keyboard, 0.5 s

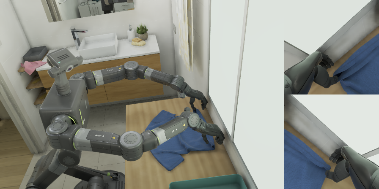R 238 907 866, 8 100 1, 99 -8 14, 36, tips 15 22 124, 21 72 125, 4 72 125, -13 73 122, -27 75 109. L 225 907 1144, 9 100 0, -99 9 5, 36, tips 15 -21 124, 21 -72 125, 4 -72 125, -12 -73 122, -27 -75 110. Base. Camera 961, -8 55 83, 99 14 0

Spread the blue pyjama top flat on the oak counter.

R> a4 r30 q1 L> a4 r30 w1 e1
